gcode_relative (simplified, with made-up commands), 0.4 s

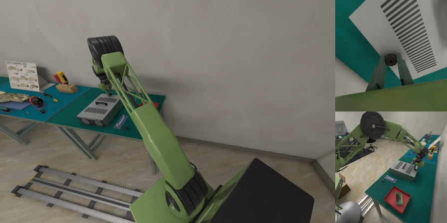R 1034 2 92, 0 0 -100, -39 92 0, 27. Camera 5 142 693, 57 -47 -67, -63 -78 0

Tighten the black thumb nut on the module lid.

G91 G1 X-0.6 Y0.4 Z-0.1 A0.0 B0.0 C-35.6 S21.0
